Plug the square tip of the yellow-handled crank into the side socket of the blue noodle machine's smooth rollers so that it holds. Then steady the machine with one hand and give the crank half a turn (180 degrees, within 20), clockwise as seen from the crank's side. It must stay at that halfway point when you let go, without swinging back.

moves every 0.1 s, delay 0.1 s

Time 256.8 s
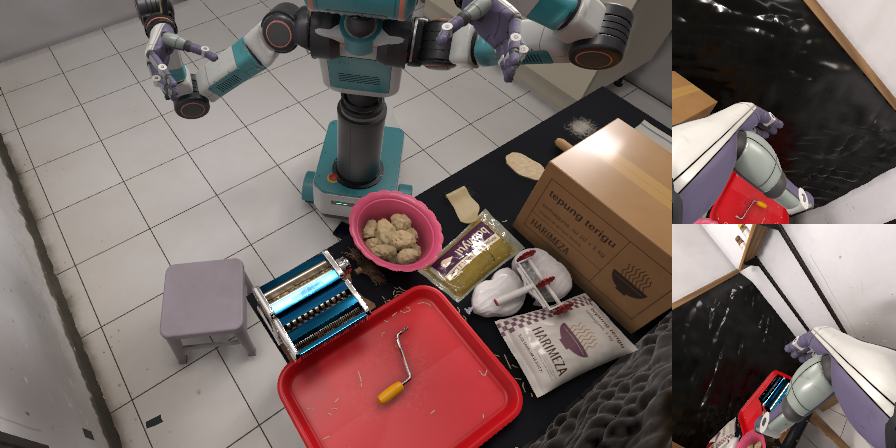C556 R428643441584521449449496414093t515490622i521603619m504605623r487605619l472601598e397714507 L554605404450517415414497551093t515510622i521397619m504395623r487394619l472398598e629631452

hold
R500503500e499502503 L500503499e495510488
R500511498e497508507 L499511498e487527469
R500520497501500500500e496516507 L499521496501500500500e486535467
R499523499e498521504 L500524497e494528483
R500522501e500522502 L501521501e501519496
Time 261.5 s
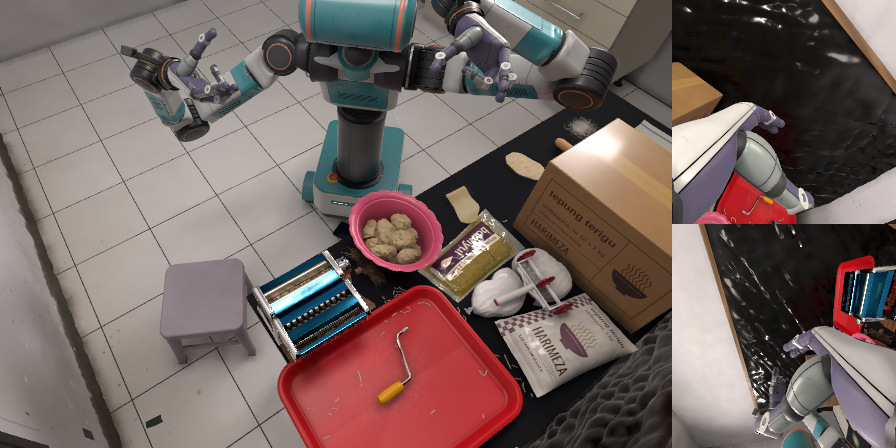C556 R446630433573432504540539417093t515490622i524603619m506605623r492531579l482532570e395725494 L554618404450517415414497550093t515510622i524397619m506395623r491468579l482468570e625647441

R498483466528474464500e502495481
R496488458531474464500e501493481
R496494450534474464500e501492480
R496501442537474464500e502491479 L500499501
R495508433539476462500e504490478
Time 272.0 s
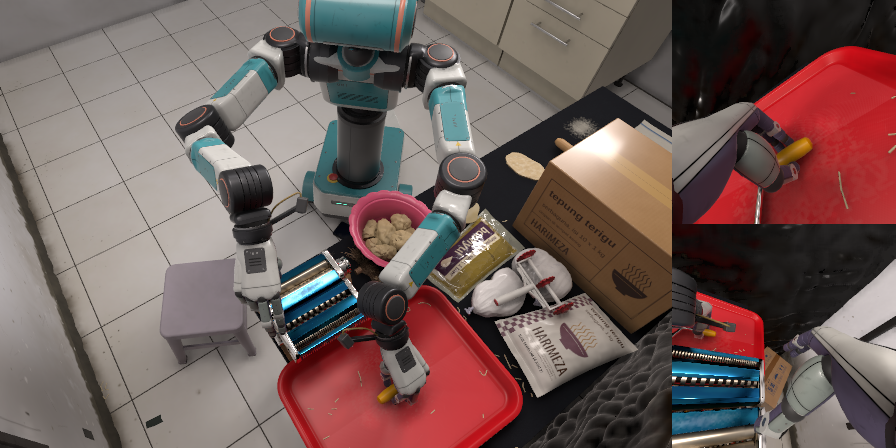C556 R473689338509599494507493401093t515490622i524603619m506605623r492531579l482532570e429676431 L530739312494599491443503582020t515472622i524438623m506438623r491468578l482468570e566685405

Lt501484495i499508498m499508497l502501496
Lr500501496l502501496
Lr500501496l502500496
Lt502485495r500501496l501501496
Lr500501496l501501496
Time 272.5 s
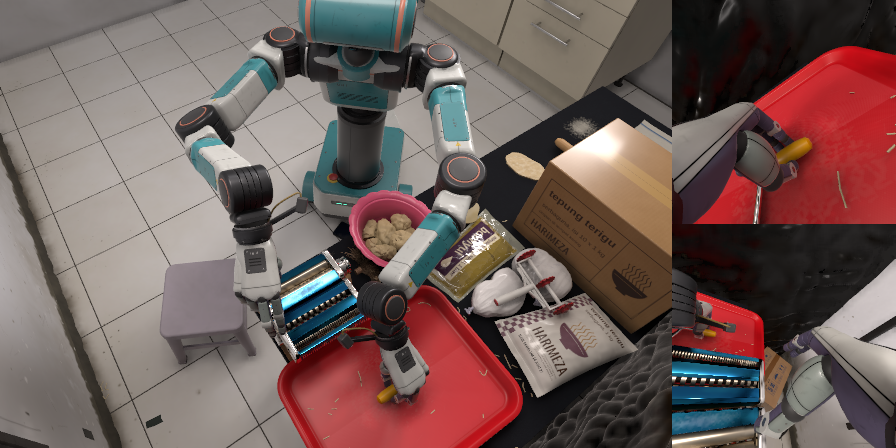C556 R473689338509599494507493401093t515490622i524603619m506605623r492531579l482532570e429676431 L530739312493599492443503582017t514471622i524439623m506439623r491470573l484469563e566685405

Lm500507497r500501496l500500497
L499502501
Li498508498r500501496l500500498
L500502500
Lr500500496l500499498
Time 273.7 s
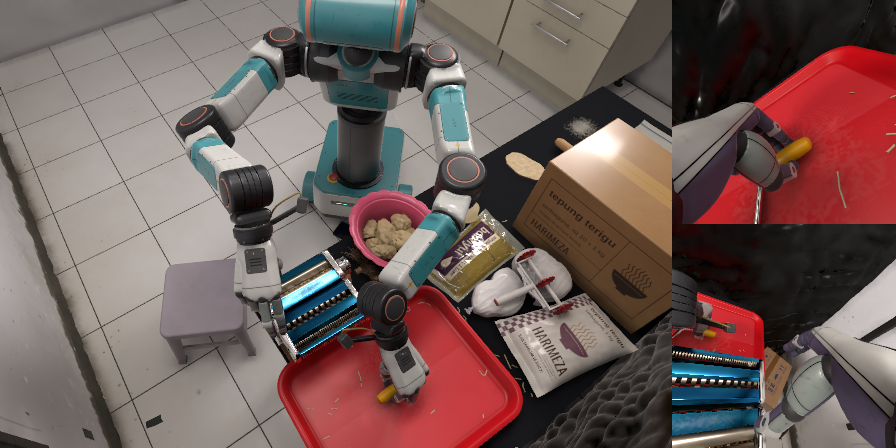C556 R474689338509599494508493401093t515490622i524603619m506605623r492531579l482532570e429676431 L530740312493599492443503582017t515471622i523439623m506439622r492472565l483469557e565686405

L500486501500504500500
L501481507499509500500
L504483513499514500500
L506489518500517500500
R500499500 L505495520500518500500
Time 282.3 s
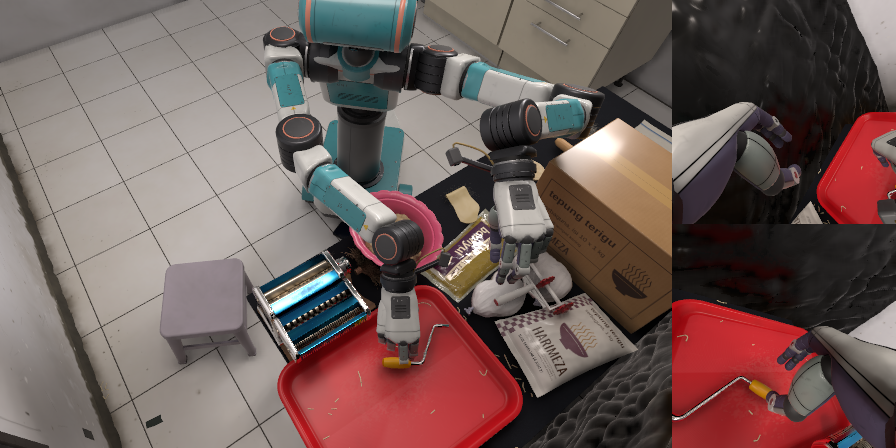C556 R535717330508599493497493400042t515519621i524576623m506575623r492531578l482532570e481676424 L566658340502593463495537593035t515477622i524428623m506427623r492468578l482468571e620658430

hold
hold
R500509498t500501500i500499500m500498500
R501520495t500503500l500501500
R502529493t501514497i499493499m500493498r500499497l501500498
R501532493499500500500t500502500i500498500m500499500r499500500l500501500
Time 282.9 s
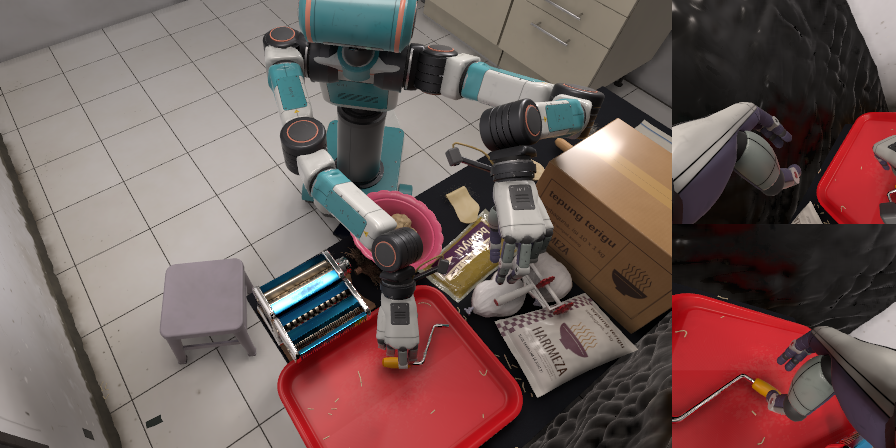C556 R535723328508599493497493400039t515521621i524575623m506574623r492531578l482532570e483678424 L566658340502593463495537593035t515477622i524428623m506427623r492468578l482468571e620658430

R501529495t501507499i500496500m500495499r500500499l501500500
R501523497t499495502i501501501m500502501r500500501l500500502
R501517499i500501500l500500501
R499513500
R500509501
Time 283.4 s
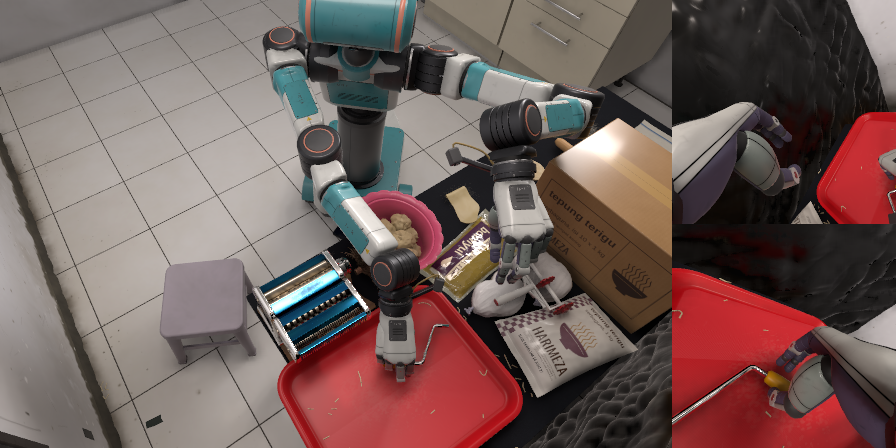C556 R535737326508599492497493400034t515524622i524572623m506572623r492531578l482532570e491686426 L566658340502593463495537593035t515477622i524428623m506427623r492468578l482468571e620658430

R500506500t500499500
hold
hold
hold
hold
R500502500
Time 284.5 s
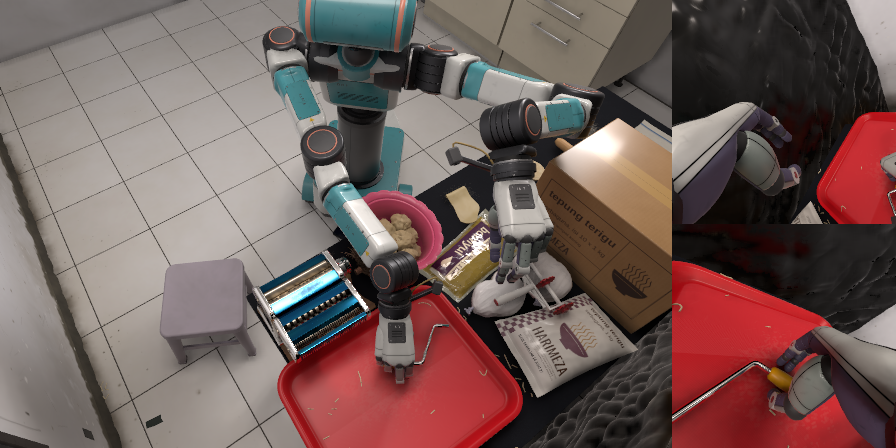C556 R535739326508599493497493400035t515523621i523573623m507572623r492531578l482532570e493687427 L566658340502593463495537593035t515477622i524428623m506427623r492468578l482468571e620658430

Rt500503501i500497500m500495500
R500504500t501504500
R500504500t501504500i500497500m500495500
R500503500t501504500i500497500m500495500
Ri500497500m500495500
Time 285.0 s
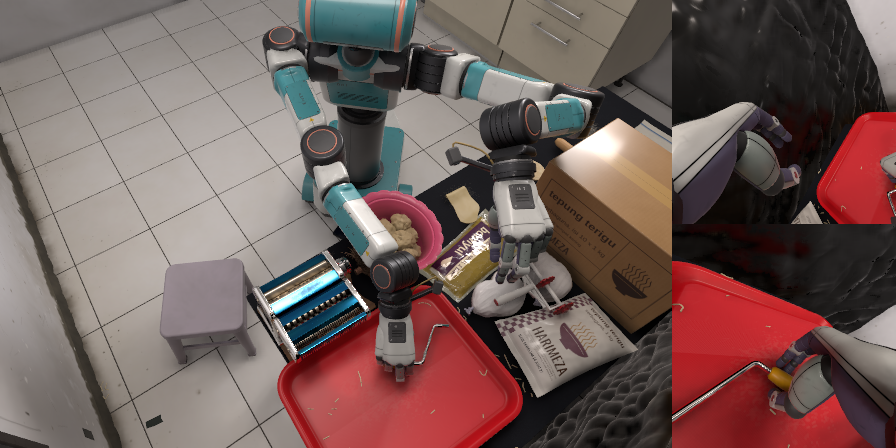C556 R536739326508599493497493400029t514524622i523569623m506567623r492531578l482532570e493687427 L566658340502593463495537593035t515477622i524428623m506427623r492468578l482468571e620658430

Rt501504500i500497500m500495500
Rt501505500i500497500m500501500
Ri500497500m500502500
Rt500505500i500497500
Rt500505500i500497500
Rt500505500i500496500
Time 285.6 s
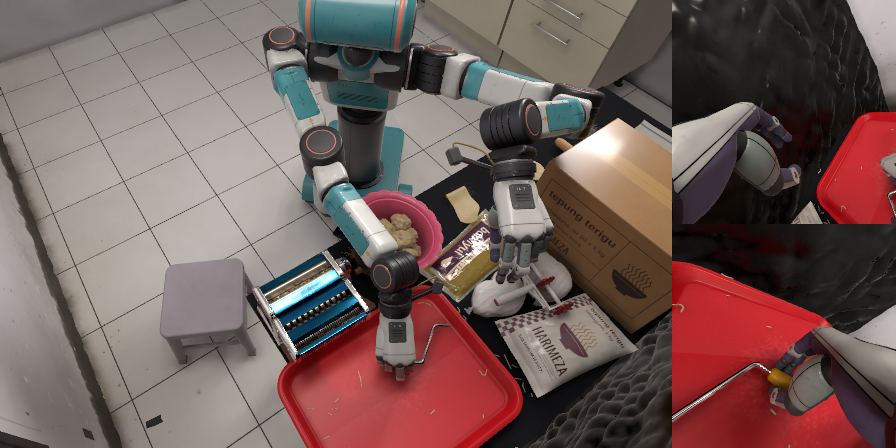C556 R536739326508599493497493400022t515528622i523564623m507565623r492531578l482532570e493687427 L566658340502593463495537593035t515477622i524428623m506427623r492468578l482468571e620658430

R499503499t500501500
Rt501502500i501500500m500499500
Rt501508498i500498500m500496499r500500498l501500499
Rt501514496i499495499m499493498r500499496l502499496
Rt501517494i498493498m499493497
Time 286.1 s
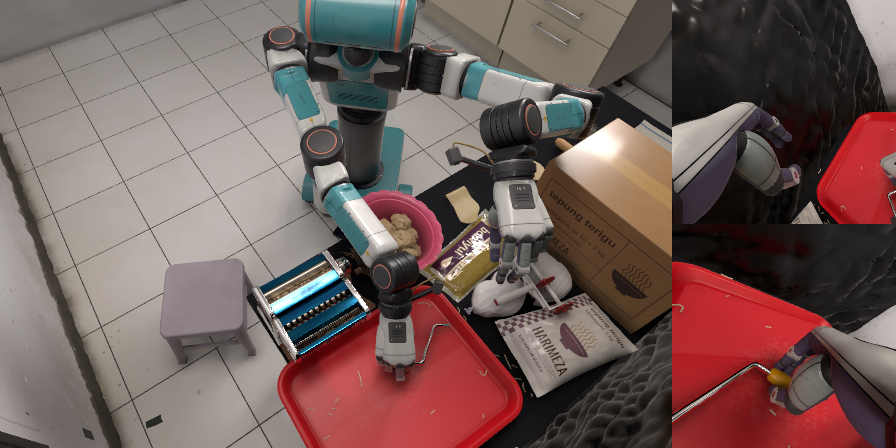C556 R536739326508599493497493400020t515528622i524562623m507564623r492531578l482532570e493687427 L566658340502593463495537593035t515477622i524428623m506427623r492468578l482468571e620658430

Rr500499496l502499496
R499503500t501516495i499492498m500493497r500499496l501499496
R499504500r500499496l501499496
Rt501514496r500499496l501499496
Rr500499496l501500496
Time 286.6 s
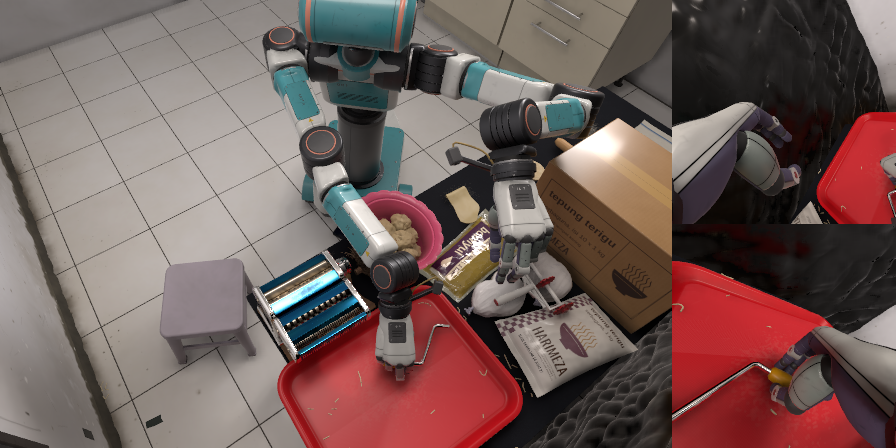C556 R536739326509599492497493400017t515531621i524562623m506563622r492530573l483530563e493688427 L566658340502593463495537593035t515477622i524428623m506427623r492468578l482468571e620658430

Rr500499496
Rr500499496
Rr500499496l500501498
hold
hold
Rr500500497l500500499
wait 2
Lt504498501i500496500
Lt527486499i501477498m500487502r499499503l500499502
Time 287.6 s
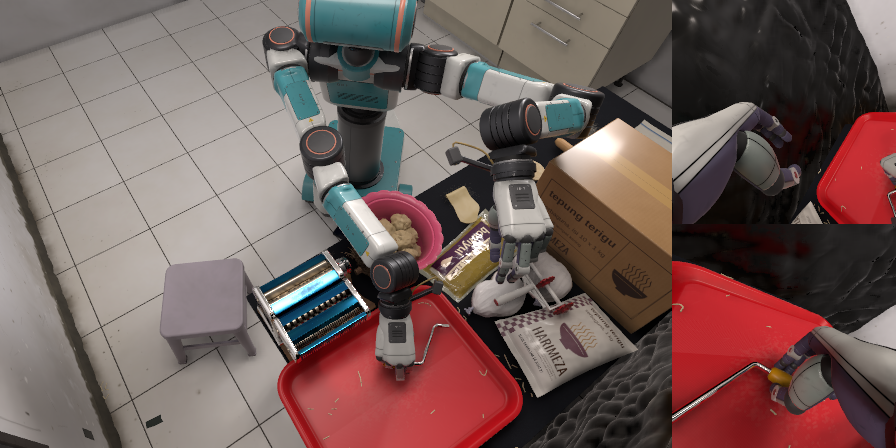C556 R536739326509599492497493400017t515531621i524562623m506563622r492528565l483531556e493688427 L566658340502593463495537593035t515477622i524428623m506427623r492468578l482468571e620658430

Lt547466488i502453487m500461499r496477531l497494513
Lt548447471i502442474m499444490r490431538l487464531
Lt524438458i501459476m498439474r492399513l478427520
Lt496446460i500479484l481420496
Lt486468477i500494494r499454479l486446482
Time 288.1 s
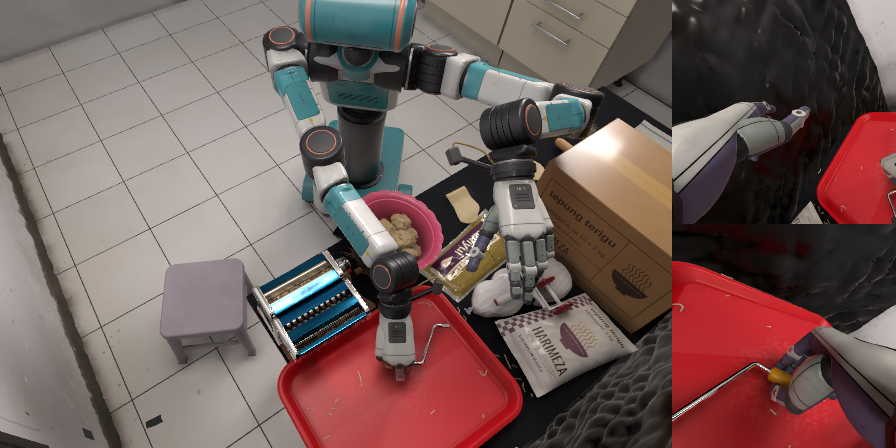C556 R536739326509599492497493400017t515531621i524562623m506563622r492528565l483531556e493688427 L566658340502593463495537593039t572419590i526367600m505363609r483389614l466419603e620658430

Lt491488491i501494494m500492492r500484486l497478484
Lt493497500i501497496r500492491l501493493
R499498500 Lt496498500m500498498
R499487500 Li500499498
R496472499498499499500
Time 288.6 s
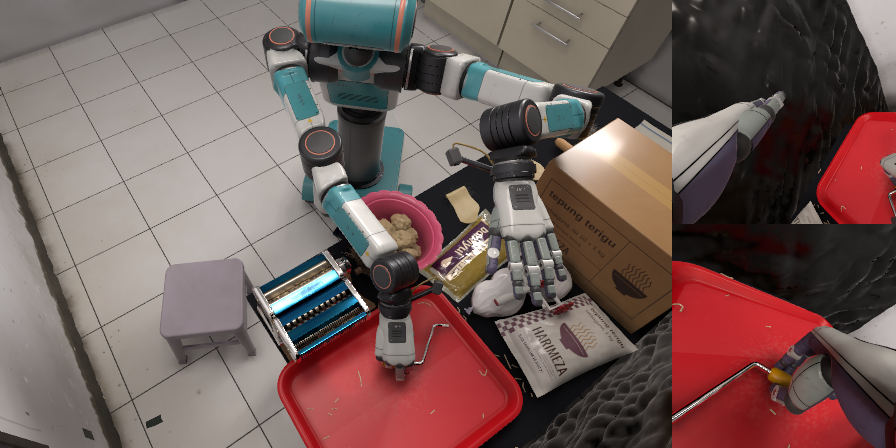C556 R535739326508599493497493400017t515531622i524562623m506563622r492528565l483531556e492688427 L566658340502593463495537593026t556396574i527361593m505350597r482359593l460380581e620658430

R491458500495498497500e457481489
R486454500494497496500 L495501501500501500500t501500500
R484452500493496495500 L486504501500504500500
R482451500492495495500 L474508502499507500500
R478452500491495495500 L460512504499510500500t497499500e491500491
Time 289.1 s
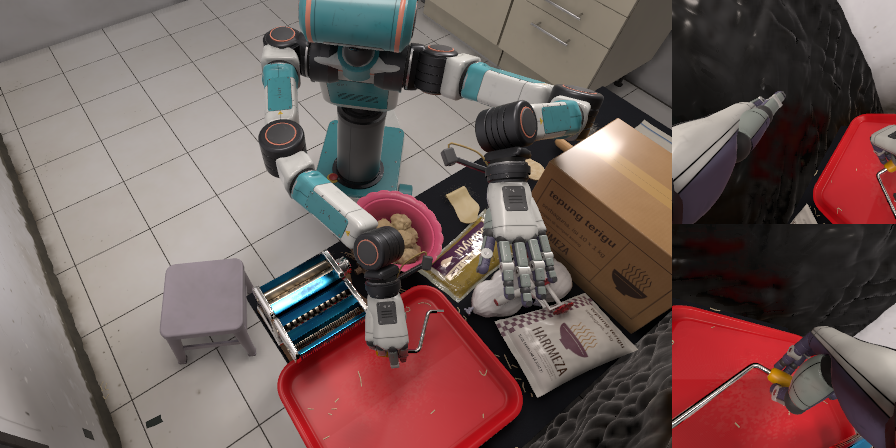C556 R529715325515597483501482402017t514531622i524562623m506563622r492528565l483531556e472679423 L561659340500593463499537593027t557396574i527360592m505350597r482359592l461380581e620658430

R474457500491495494500e456487504 L453514505500512500500e487500489
R464467500490494493500e450494507 L450514504500512500500e484502487
R455478500489494493500e445503511 L450515504500512500500t501500500e482503486
R449488500490495493500e446510515 L450516505500512500500e482504486
R448493501490495494500e450513517 L453518508500511500500e482505487
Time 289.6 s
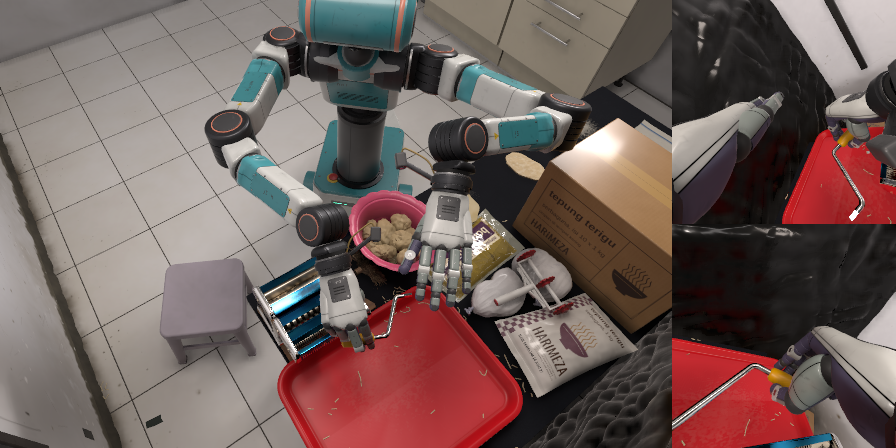C556 R510697324529590466508463408017t514531622i524562623m506563622r492528565l483531556e445674425 L534667342492593463520537591026t555396574i527360592m505350597r482359592l461380581e612659423

R448494501490494494500e455514519 L456520515500509501500t501501500e485506489
R448493501490494493500e460513520 L459524521500508501500e488508491
R448494501490495494500e465511521 L462526524500507500500t499500500e489508491
R448495501490495494500e470510520 L464528525500505500500t499500500e487509491
R449495500490494494500e476514518 L465527526500505500500e486509491
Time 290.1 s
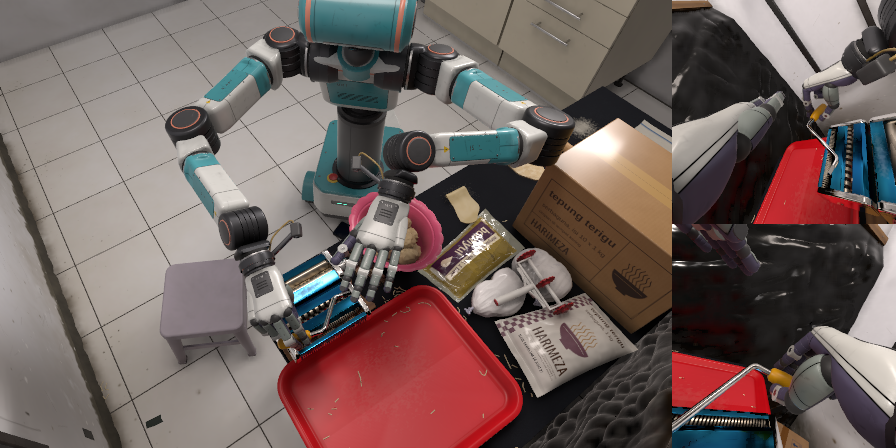C556 R482693324543577454512444418017t514531622i524561623m506563622r492528565l483531556e420681436 L511681351486593465534537586027t556396574i527360592m505350597r482359592l461380581e603663417

R450494499490495494500e485529513 L466527525500505500500e484509491
R451494500490495494500e495539510 L466527524500505500500e482510490
R450495501490494494500 L467527525500505500500e479512490
R449494500490494494500 L469530524500504500500e481513491
R449496500489495494500 L473536519500504500500e482516492
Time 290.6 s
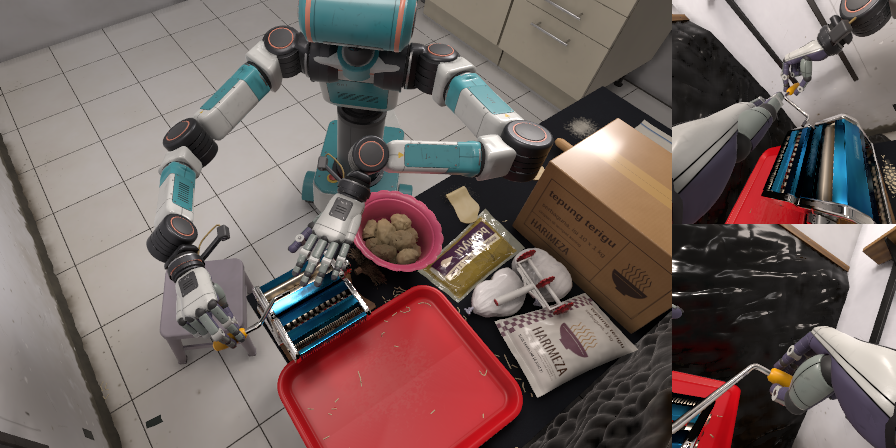C556 R453690323557562446512429431017t514530622i524561623m506563622r492528565l483531556e414696443 L491696365483593466542538583026t555396574i527360592m505350597r482359592l461380581e594668412

R450501503488494494500 L484541512e487522494
R456512506488494494500 L494544505e496526497
R473524509489495494500 L499538501e499522499
R489530510492496496500 L500528501
R500528506495498498500 L500521500
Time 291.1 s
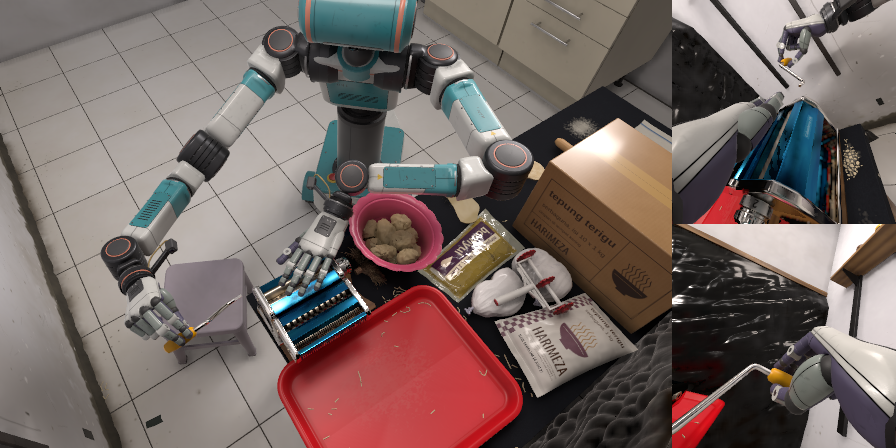C556 R432697326569542442508415448017t514530622i524561623m506563622r492528565l483531556e420703440 L485718370482593467544538581026t555396574i527360592m505350597r482359592l461380581e588679409

R507519501497499499500 L500516500
R507511498 L500511500
R506506498 L501508500
R503502499
Ll500502502
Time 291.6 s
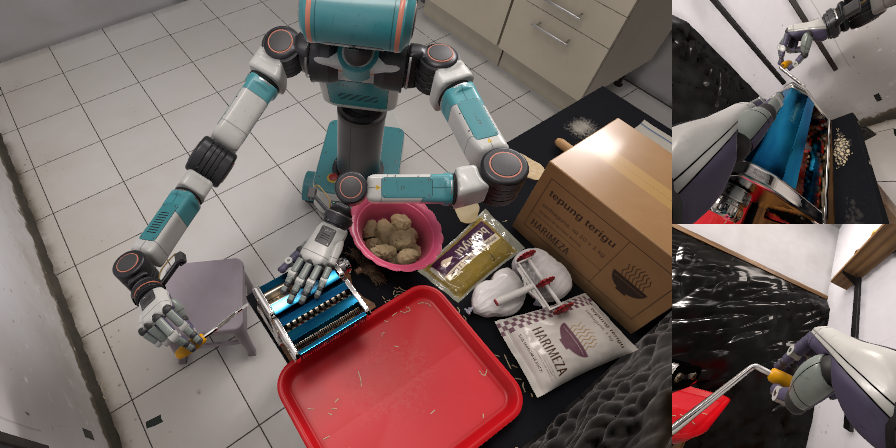C556 R434705326571539441508413452017t514530622i524561623m506563622r492528565l483531556e424707439 L485726369482593467544538581026t555396574i527360592m505350597r482359592l461379580e588685409

hold
Ll499501501
Rt503515495i498492498m500493498r500501498 L500501501
L500503501
L500505500
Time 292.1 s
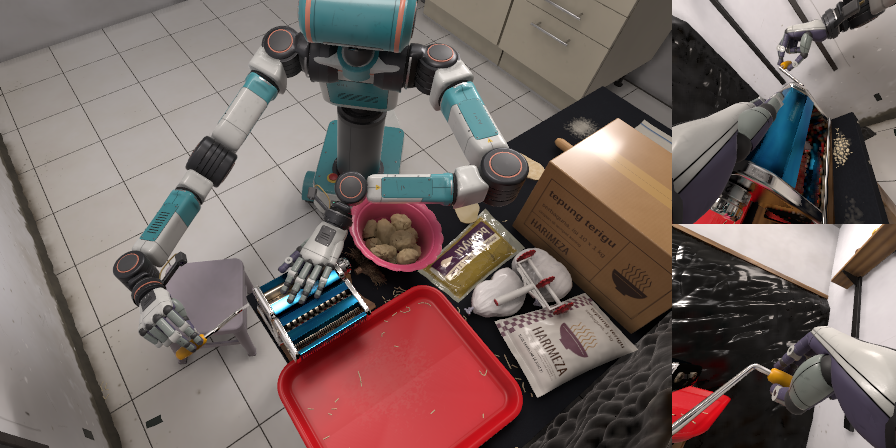C556 R435705326571539441508413451017t514530622i523561623m507563622r492528564l483531556e424707439 L485726369482593466544538581026t555396574i527360592m505350597r482359592l460379580e588685409

L500507500r500499499
L500509500
L501511500r500499500l500503503
L501512500r500501502
L501513500m500503504
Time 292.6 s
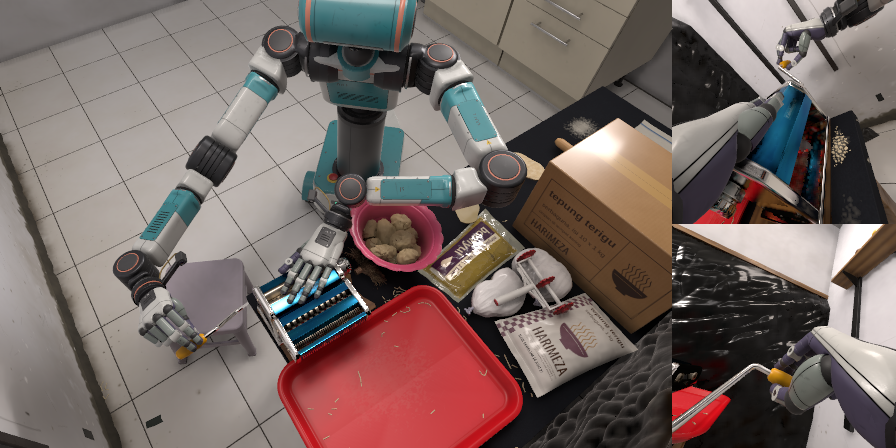C556 R435705326571539441508413451017t514530622i523561623m507563623r493529564l483531556e424707439 L485728369482592464544540580028t555396574i527360592m504347593r483356589l460376576e588687409

L501514500t503501500m501505505r499504505l499505506
L501516500m501506507r499504505l499506508
L501518500l499507509
L501519501t498499501m502505507r499505507l499508510
L501520501r499506507l499508511
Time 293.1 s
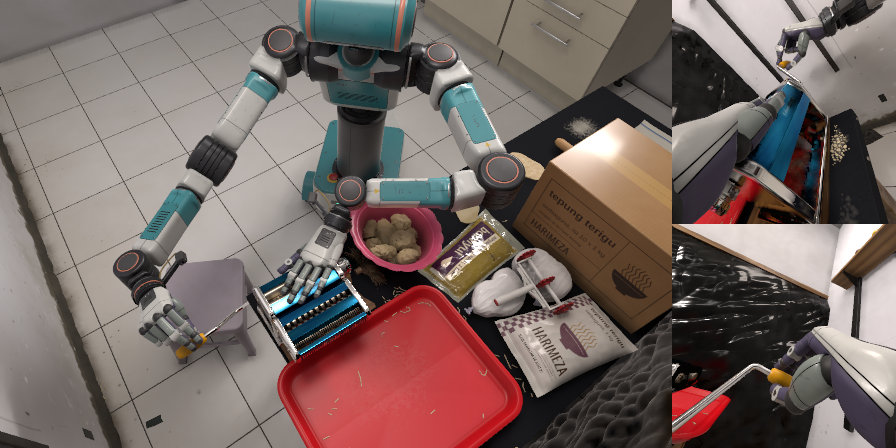C556 R435705326571539441508413452017t514530622i523561623m507563623r493529564l483531556e424707439 L485729369481590461544543579029t558397574i527360592m503346591r483355589l460375574e588690409

L501520501m502506508r499507508l500509512
Lm502507509r499507509
Lt499500500m503508510l500510513
Lm503509511r499507509l500511513
R500500499500500499500 L501521501m503509511r499506508l500511514
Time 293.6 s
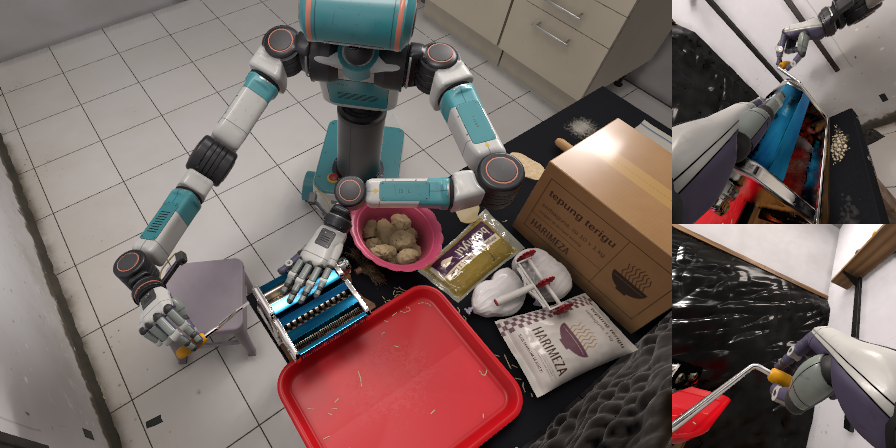C556 R435705326571539441508413452017t514530622i523561623m507563623r493529564l483531556e424707439 L485729369482590460544543578029t557397574i527360591m503346591r482356589l460375575e587690409

R500499499500499497500 L502523501t498499500m504510512l500512514
R501499498500499496500 L502524501i501500501m504510512r499506507l500512514
R501499498500499495500 L502525501m504511513l500516517
R501499498500499495500 Li500501502m504512514r499507508
R500500498 L502526502i500501502m504513514r499507508l500516517
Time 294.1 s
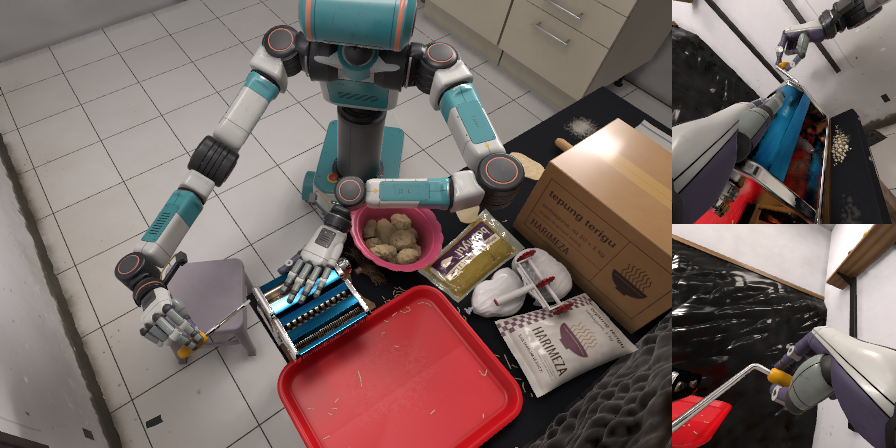C556 R435704326574533442502412452017t514530622i523561623m507563623r493529564l483531556e426706437 L485729369482589459544545578029t556396574i527358590m503347593r482357591l461377577e587690409

Lm505514515r499508509l500517517
Lt499500500m505515516r499508509l499517517
L502527502r500508508l499518517
Lt498499500m505515516r500508508
L502527502511500499500i501502503r500508508l498518516
R500501498501500500500 Lm506515515r500508508
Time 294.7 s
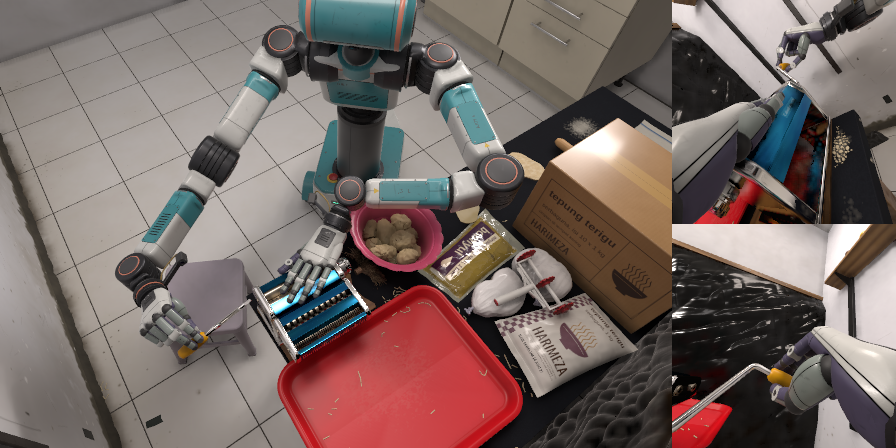C556 R435704326575533442502412452017t514530622i523561623m507563623r493529564l483531556e426705437 L484729369481589458544546577028t556396574i527358590m503349595r482359593l462378579e587691409

R501502499 L502528502t499500500m506514514
R502502500 Lt501500500i501502503l497518515
R502502500t504515495m499493497 Lt499500500m506515515r501507507l497518515
R502502499 Lt499500500m506516515
R502502499 Lt499500500i500502503m507516515l496518515
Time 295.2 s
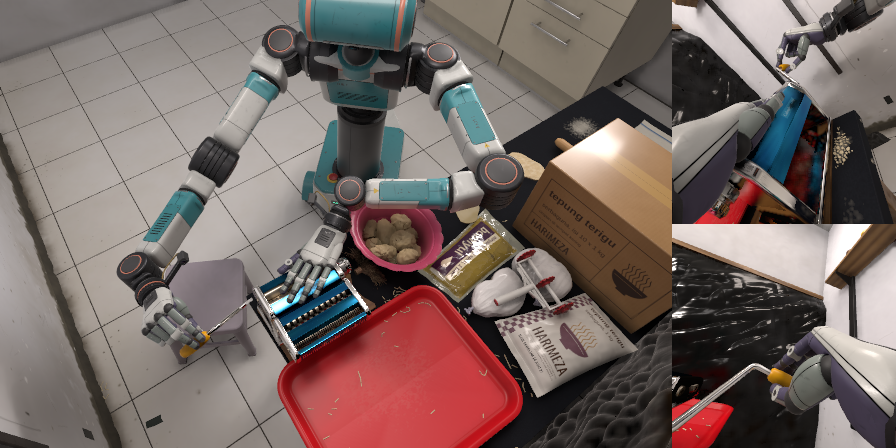C556 R436704326575534442502413452017t514530622i523561623m507563623r493529564l483531556e426708438 L484729368481588457544547577027t556396574i527359592m503349596r482360594l462379580e587691409

R503501498
R502502498 L503529503i500503503m507516515r502506507l495519515
R502502498 Li501502501
R502503498 Lt501500500i501502501
R502503497 Lm508517516r502506507l495519516
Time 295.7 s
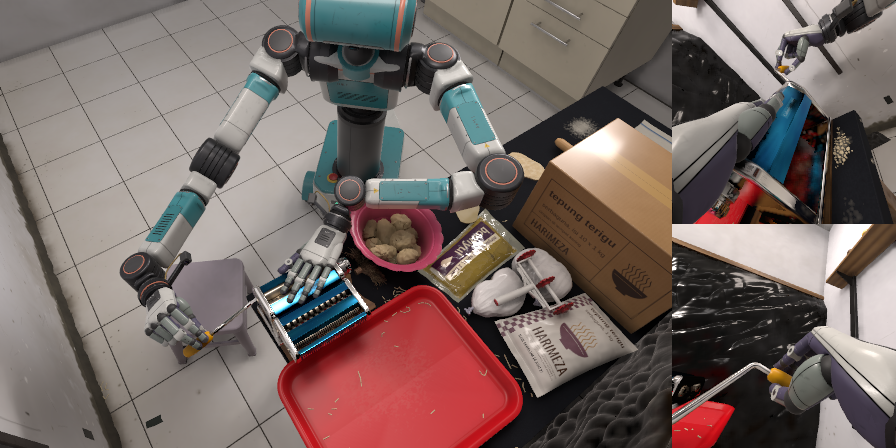C556 R438704326574534442502413451017t515530622i523561623m506562622r493529564l483531556e426709439 L484729369481588457544547577026t555396574i527362594m503349596r482359593l461379580e587691409

R502503497 Li500499499l495520516
R502502498 Lt499500500i499499500l494520516
R502503498 Lt499500500i499499500r502506506l494520516
R502504498 Li500499499m508518517r503507507
R502504497t502515495 Li500499499r503506506
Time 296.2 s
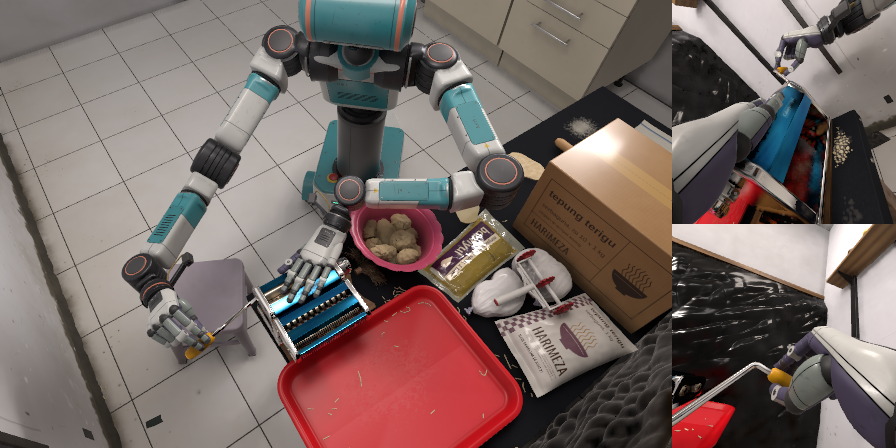C556 R439704326574534442502413452017t515530622i523561623m506563622r493529564l483531556e426709438 L484729369481588457544547577026t555396574i527361593m503349596r482359593l461379580e587691409

R502504497 Li500499499m509518517l494520516
R502503497 Lm509519517
R502503497 Li500499499
R502503497 Li500501501l493520516
R501503498 Lm509519517r504505506
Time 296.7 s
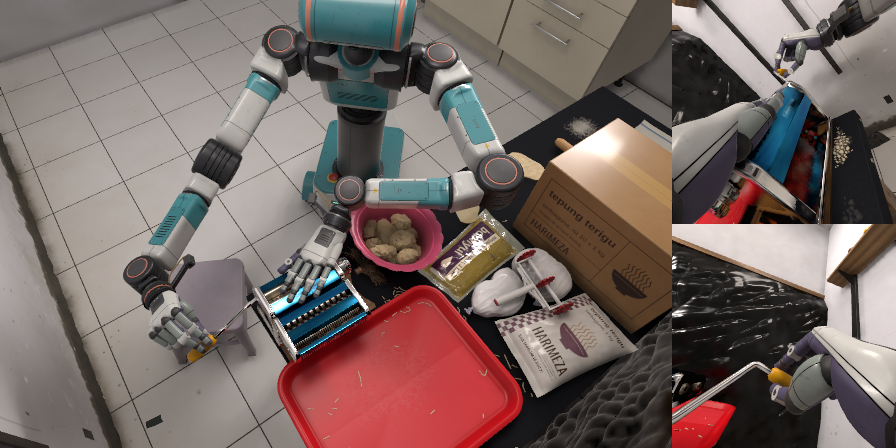C556 R439705325575533442502413451017t515531622i523562623m506563623r493529564l483531556e428708437 L484729369481588457544547577027t555396574i527359591m503350596r482359593l461379581e587691409

hold
Lm510520518r504505505
Lr504505505l493520516
hold
R499502499
R497502499 Lr504505506l492520516
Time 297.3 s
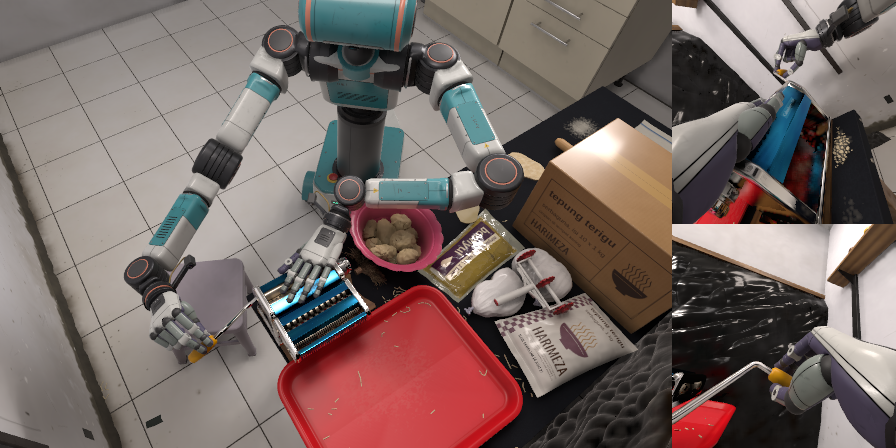C556 R440705325575533442502413451017t515531622i523562623m506563623r493529564l483531556e428708437 L484729369482588457544547577027t555396574i527360592m504349596r482359593l460379580e587691409

R495502499 Lm510521518l492521516
R494502498
R494503498 Lm510521519r504505505
R495504498 Lm511521518
R496504498 Lr505504504
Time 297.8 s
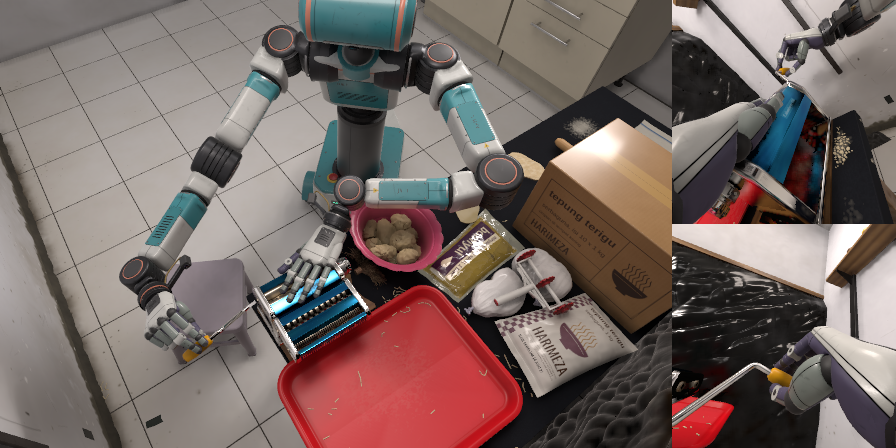C556 R437706325575534442502413452017t515531622i523562623m506563622r493529564l483531556e428705436 L484729369482588457544547577027t555396574i527360592m504350596r482359593l460380581e587691409

Lr505504505l492521515
Lm511522518r505505505
Rt501515495 Lr504504505
Lr503504504
Ll492521515
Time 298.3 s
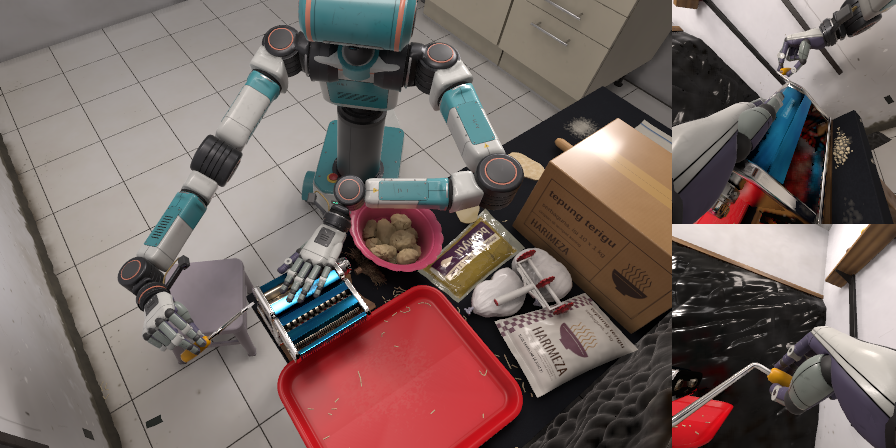C556 R436706325574534442502413452017t514531622i523561623m506563622r493529564l483531556e429702435 L484729369481588457544547577026t555396574i527360592m504350597r484359593l460380581e587691409

Lr502504504
R500501500499500500500 Ll492521515
R501499502498500499500 Lm511521518r502504505
R501500502 Lr501504505l492520515
R501501501
